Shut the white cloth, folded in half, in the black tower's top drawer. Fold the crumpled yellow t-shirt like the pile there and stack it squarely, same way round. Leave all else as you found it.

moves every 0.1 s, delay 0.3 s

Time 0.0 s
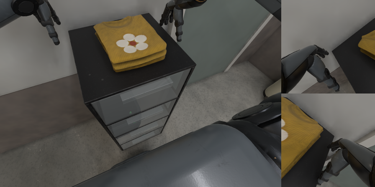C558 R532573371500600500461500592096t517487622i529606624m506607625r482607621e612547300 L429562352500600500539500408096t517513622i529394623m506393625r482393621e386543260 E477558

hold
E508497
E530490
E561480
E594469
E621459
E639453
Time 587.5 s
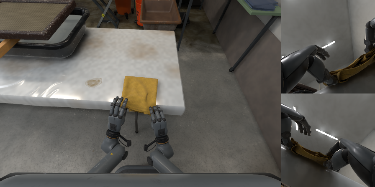C555 R515648328477500597500400500003t517533624i524552626m506552626r487548621e568621223 L481640332529493595500600508076t517499624i528407625m506407625r483407621e433620224 E500555

L501500501
hold
hold
hold
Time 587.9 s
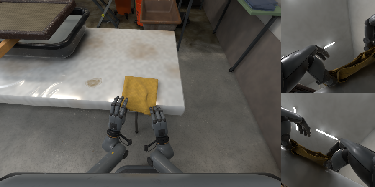C555 R516648328477500597500400500003t517533624i524552626m506552626r487548621e568621223 L481640332529492595500600509076t517499623i528407625m506407625r483407621e433621225 E500555

L499500499
L499500497t499500501
L499500495
L499500494499500500500
L499500493
L500500493499499500500
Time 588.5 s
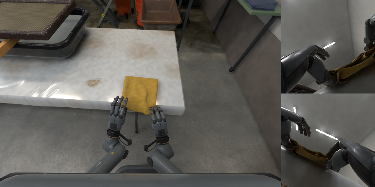C555 R516648328477500597500400500003t517533624i524552626m506552626r487548621e568621223 L481640332529492595500600509076t517500624i528407625m506407625r483407621e433620224 E500555

L500500493
L500500493499500500500
L500500493
R501500500500499501500 L500501493498501500500
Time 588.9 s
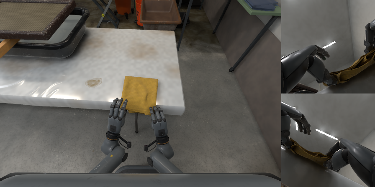C555 R516648328477500597500400500003t517533624i524552626m506552626r487548621e568621223 L481640329528493596500600507076t516500624i528407625m506407625r483407621e433620221 E500555

R501498500499498501500 L500503494498502500500
R500495501499497500500 L502505494499503500500
R500492502498496500500 L504508494499503500500
R501491503498496500500 L504509495498503500500
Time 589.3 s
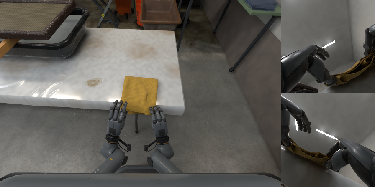C555 R516648328476500597501400500003t517533624i524552626m506552626r487548621e569621223 L481641326529496596500600505076t516500624i528407625m506407625r483407621e432619218 E500555

R501490503498496500500 L505508496498504500500
R501490503498496500500 L506506498499505500500
R501489503497496500500 L508505499499505500500
R501488503497495500500 L510504499499505500500
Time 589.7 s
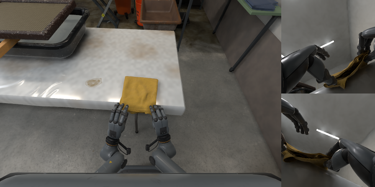C555 R516644329470503595500400503003t517533624i524552626m506552626r487548621e572620221 L482644323534498594500600502076t516500624i528407625m506407625r483407621e431619218 E500555

R501488503497495501500 L510503499499504500500
R501489503498496501500 L509502500499504500500
R501491502498497500500 L508501500499503500500
R500493502499498500500 L506500500500502501500
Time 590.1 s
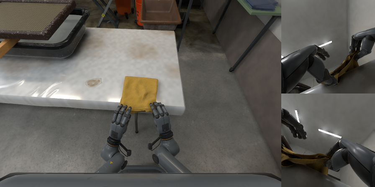C555 R516640330464507593500400507003t517533624i524552626m506552626r487548621e577618220 L486646323540499591501600501076t516500624i528407625m506407625r483407621e431619221 E500555

hold
R500498500500499500500 L501500500500501500500
hold
R500500500
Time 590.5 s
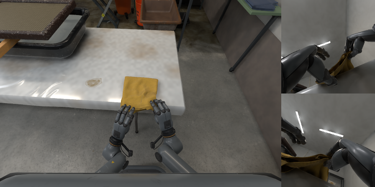C555 R516636331460509591501400510003t517533624i524552625m506552626r487548621e578617219 L490647323544500590500600500076t516500624i528407625m506407625r483407621e431620222 E500555

hold
hold
L497500501500499500500
L495501501
L493501502500498500500
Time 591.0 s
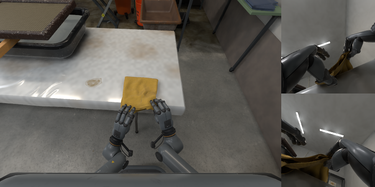C555 R516636331460509591500401510003t517533624i524552625m506552626r487548621e579617219 L490647323544500590500600500076t516500624i528407625m506407625r483407621e430620222 E500555

L491501504500497500500
L491501505500497500500
L491502506499496500500
L492501507499496500500
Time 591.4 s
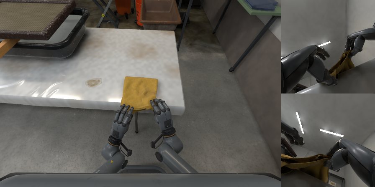C555 R516636331460509591500401510003t517533624i524552625m506552626r487548621e579617219 L487647324542500591500600500076t516500624i528407625m506407625r483407621e430619222 E500555

L494500507500496500500
L497500509500497500500
L498499511500497500500
L498499512500497500500
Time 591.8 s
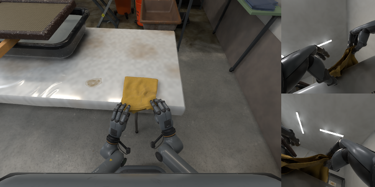C555 R516636331460509591500401510003t517533624i524552625m506552626r487548621e579617219 L483648326537500593500600500076t516500624i528407625m506407625r483407621e431620222 E500555

L498499512500497500500
L499499510500497500500
L500498507500497500500
L500497503
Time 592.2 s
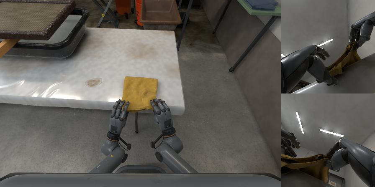C555 R516636331460509591500401510003t517533624i524552625m506552626r487548621e579617219 L482647332533500595500600500076t516500624i528407625m506407625r483407621e433621225 E500555

L500496501
L500495501t501499500
L500495501t501498500
L500495501t501498499
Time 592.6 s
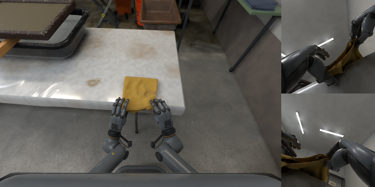C555 R516636331460509591500400510003t517533624i524552625m506552626r487548621e579617219 L482646333530500595500600500077t516500624i528407625m506407625r483407621e434621225 E500555

L500496501t500497499
hold
hold
hold
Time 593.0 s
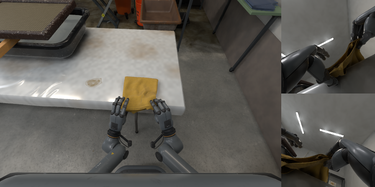C555 R516636331460509591500400510003t517533624i524552625m506552626r487548621e579617219 L482644334530500595500600499077t517500623i528407625m506407625r483407621e434621224 E500555

hold
L500500500t500492501i500503500m500505500r500504500
L500501500
L500502500i500503500m500505500r500504500
L501502500t500496500i500504500m500505500r500504500
Lt500497500m500505500r500504500
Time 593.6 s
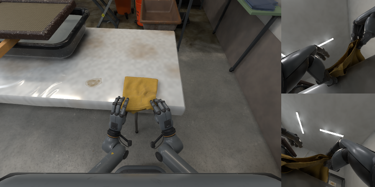C555 R516636331460509591500401510003t517533624i524552625m506552626r487548621e579617219 L482644334530500595500600500068t517494624i528409625m506410625r484410621e434621224 E500555

L500501500t500497500i500504500m500505500r500504500
L500502500t500496500i500504500m500505500r500504500
Li500504500m500505500r500505500
L500501500t500497500i500504500m500505500r500505500
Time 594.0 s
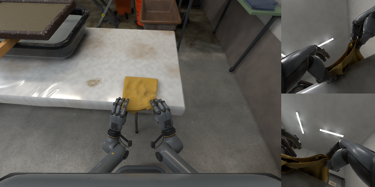C555 R516636331460509591500401510003t517533624i524552625m506552626r487548621e579617219 L482645333530500595500600500059t517490624i527413625m506416625r484414621e434621224 E500555

L500502500t500497500i500504500m500505500r500505500
Lt499497500i500504500m500505500r500505500
L500502499t499497500i500505500m500505500r500505500
Lt500496500i500505500m500505500r500505500
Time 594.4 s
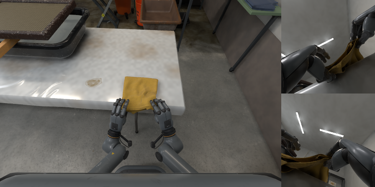C555 R516636331460509591500401510003t517533624i524552625m506552626r487548621e579617219 L482646334530500595500600500050t517486624i527418625m506422625r484420621e434621225 E500555

L501501500t500496500i500505500m500506500r500506500
L501501500t500496500i499506500m500506500r501506500
L500502500t500496500i499506500m500506500r501506500
L500502500t500496500i499506500m500506500r501506500
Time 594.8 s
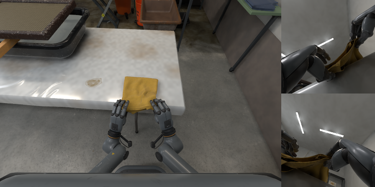C555 R516636331460509591500401510003t517533624i524552625m506552626r487548621e579617219 L482646333530500595500600500040t517482624i526424625m506428625r485426621e435621225 E500555

Lt500495500i499506500m500506500r501506500
L500501500t500495500i499506500m500506500r501506500
L500502500t500495500i499506500m500506500r501506500
Lt500495500i499507500m500506500r501506500
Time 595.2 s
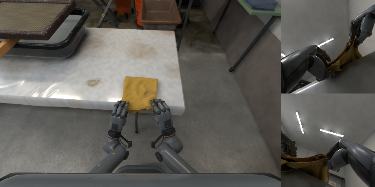C555 R516636331460509591500401510003t517533624i524552625m506552626r487548621e579617219 L482647333530500595500600500028t517478624i526431625m506435625r486433621e435621225 E500555

Lt500495500i499507500m500506500r501506500
Lt500494500i499507500m500506500r501506499
Lt500494500i499507500m500506500r501506499
Lt500494499i499507499m500506499r501506500
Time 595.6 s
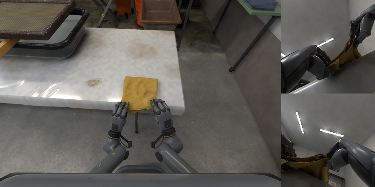C555 R516636331460509591500401510003t517533624i524552625m506552626r487548621e579617219 L482648333530500595500600500015t517472624i525439625m506442625r486441622e435621226 E500555

Lt500494499i499508499m500507499
Lt500493500i499507499r500505500
Lt500498500i499507499m500506499r500505500
Lt502482495i499510496m500507496
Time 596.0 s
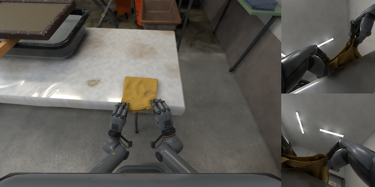C555 R516636331460509591500401510003t517533624i524552625m506552626r487548621e579617219 L482648333530500595500600500005t516468624i524446625m506447626r487448621e435621226 E500555

Lt504467487i498519492m500513494
Lt506456478i498524488m500516491
hold
Li498524488
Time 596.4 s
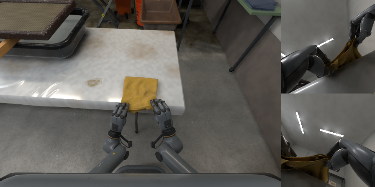C555 R516636331460509591500401510003t517533624i524552625m506552626r487548621e579617219 L482648333530500595500600500003t516468624i524448625m506448626r487452621e435621226 E500555

L500500500
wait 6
Le513501494
Le522501490
L501500500e523500491
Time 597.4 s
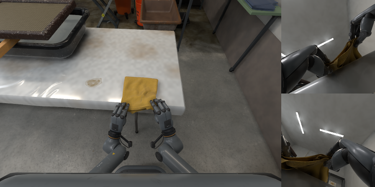C555 R516636331460509591500401510003t517533624i524552625m506552626r487548621e579617219 L482648333530500595500600500002t516467624i524449625m506448627r487452621e435621226 E500555

Re491501494 Le516500495
Re478502487
Re470502485
R500501499e468501486
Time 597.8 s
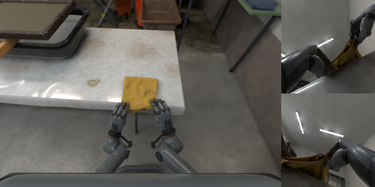C555 R516636331460509591500400510003t517533624i524552625m506552626r487548621e577618218 L482648333530500595500600500002t516467624i524449625m506448627r487452621e443621222 E500555

Re467501488 L500500500
Re466500490
Re467498493
R500500499499500500500e476497494 L500497500498500500500
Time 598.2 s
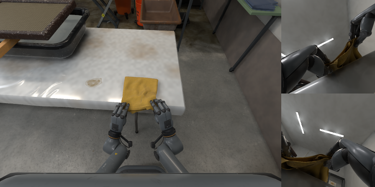C555 R516636331460509591500401510003t517533624i524552625m506552626r487548621e567618214 L482648333530500595500600500002t516467624i524449625m506448627r487452621e444621222 E500555

R501500500497501500500 L501493501496501500500e503498490
R502499501495501500500 L501489501494502500500e503496485
R502496502494501500500 L500485501492502500500
R502495502493502500500 L500482502491502500500
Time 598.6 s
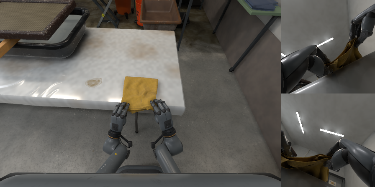C555 R516636331460511591500401512003t517533624i524552625m506552626r487548621e554617209 L483646333531503595500600497002t516467624i524449625m506448627r487452621e444621220 E500555

R502494502492502500500 L501479503489503500500
R502493503491502500500 L501478504488504499500
R502492503491502500500 L501479503488503499500
R501492503491502500500 L500480504488503500500
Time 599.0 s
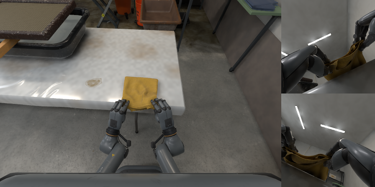C555 R517635332462521590501403523003t517533624i524552625m506552626r487548621e552616206 L483639335534516593500598483002t515467624i524449625m506448627r487452621e444618212 E500555

R500491504491501500500 L500481504488503500500
R500490505490500500500 L500482505488503500500
R500489506488500500500 L500482505488502500500
R501487506487499501500t506541480 L500484506488502499500
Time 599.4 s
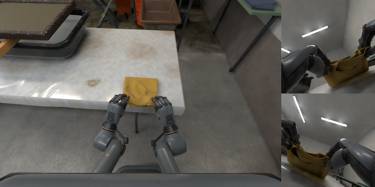C555 R518632334464533587501407536003t516533624i524552625m506552626r487548621e550614202 L483631336539533586499594465002t515467624i524449625m506448627r487452621e442616206 E500555

R501485506488499502500 L500484507488502499500
R500484507488499501500 L500484507488501500500
R500483508488498501500 L499485507487501500500
R501482507488498502500 L499485507487502500500
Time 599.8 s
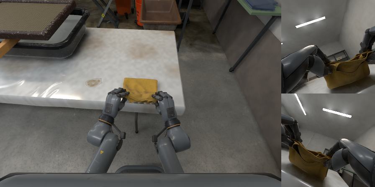C555 R518627336463548580502415552003t516533624i524552625m506552626r487548621e550613200 L483625339542548577499585448002t515467624i524449625m506448627r487452621e442616205 E500555

R500482507487499501500 L500484506488502500500
R500482506487500500500 L500483506488501500500
R500482506488501500500 L501483506488499501500e503507516
R500481506488501499500e509510521 L501482505488499502500e498508521
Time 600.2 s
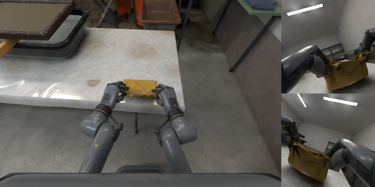C555 R518620339460561568502426567003t516533624i524551625m506552626r487548621e554615204 L483619341544561566498574433002t515467624i524449625m506448627r487452621e443617208 E500555

R500481506487501499500e517511528 L501481505487499502500e493508526
R500481505487501499500e518510532 L500481505487499503500e489507532
R500481505487501498500e516509536 L500481505487499503500e485506536
R499481504488501498500e516508540 L500481503488499503500e483505539
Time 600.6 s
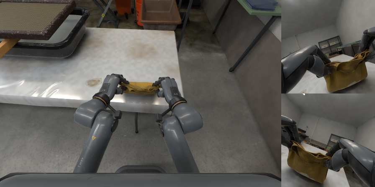C555 R518612341461573556502440580003t516532624i524551625m506552626r487548621e558619213 L483611343542573554498560420002t515467624i524450625m506448627r487452621e443620217 E500555

R499481502488502498500m500484492e516506543 L501482502488499503500e483502542
R499481501487502497500e514503547 L501482502488499504500e490500544
R500481502487501496500e511499550 L500481502488499505500e493497546
R500481502488501496500e509496551 L501482501488499505500e491494548
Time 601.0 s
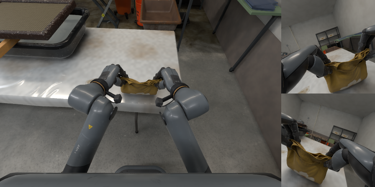C555 R518604342465583542503456590003t515532624i524551625m506551626r487548621e565622230 L484603344538584540498544410002t514467624i524450625m506448627r487452621e436622234 E500555

R499481502488501496500t507542479e507493552 L501482501488499505500e495492549
R499482502489501497500i498475487e506490549 L500482501489499505500
R500484501490501497500e501489541 L500484501490499504500i498524488
R500487501491501497500 L501488500492500503500
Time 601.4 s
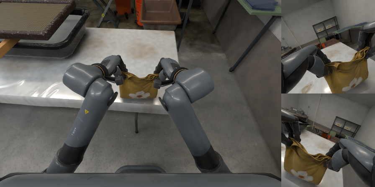C555 R518597342470592527503473596003t515532624i524551625m506551626r487548621e569621251 L484596344531592525497527404002t514467624i524450625m506448627r487452621e433620254 E500555

R499490500493500498500 L501491500494500502500e500491523
R499494500 L499494501496500502500t508457479e496493516
L499497501498500501500i498524488e498496507
Le500499501
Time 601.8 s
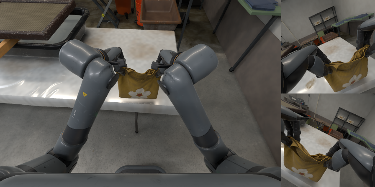C555 R518591342474595515503485599003t515532624i524551625m506551626r487548621e568617266 L484590344527595514498515401002t514468624i524450625m506448627r487452621e435616267 E500555

L501500499
hold
R500500500499500500500
hold
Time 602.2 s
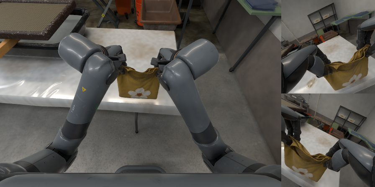C555 R518591342474596514503486599003t515532624i524551625m506551626r487548621e567617266 L483590345526596512497514401002t514468624i524451624m506448627r487452621e435616268 E500555

hold
hold
hold
hold
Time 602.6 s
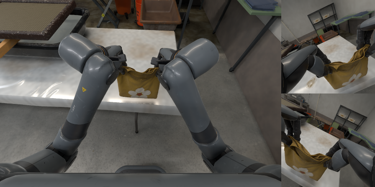C555 R518591342474596514503487599003t515532624i524551625m506551626r487548621e567617266 L483590344526596512497514401002t514468624i524451624m506448627r487452621e435616268 E500555

hold
hold
R500499500 L500499500
R500495500e501496501 L500495500e500496501
R500490500e501490500 L500490500e500490500
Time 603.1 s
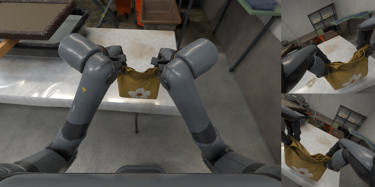C555 R518591342474596514503487599003t515532624i524551625m506551626r487548621e567617266 L483590344526596512497514401002t514468624i524451624m506448627r487452621e435616268 E500555

R500484500e501484499 L500484500e499484499
R500480499e500480500 L500480499e499480500
R500476499e499478502 L500476499e501478502
R500473500e498477504 L500473500e502477504
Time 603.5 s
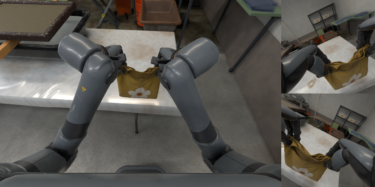C555 R518591342474596514503487599003t515532624i524551625m506551626r487548621e567617267 L483589345526596512497514401002t514468624i524451625m506448627r487452621e435616268 E500555

R500474500e499477503 L500474500e501477503
R500478500e500479500 L500478500e500478501
R500480500e500480499 L500479500e500479500
R500479500e500479500 L500479500e500479500
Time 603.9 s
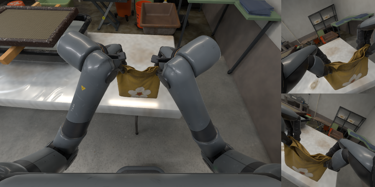C555 R518589342474596514503487599003t515532624i524551625m506551626r487548621e567616268 L483588344526596512497514401002t514468624i524451625m506448627r487452621e435615270 E500555

R500478500e500479500 L500478500e500479500
R500478500e500479500 L500479500e500479500
R500479500e500479500 L500479499e500479500
R500479499e500479500 L500479499e500479500
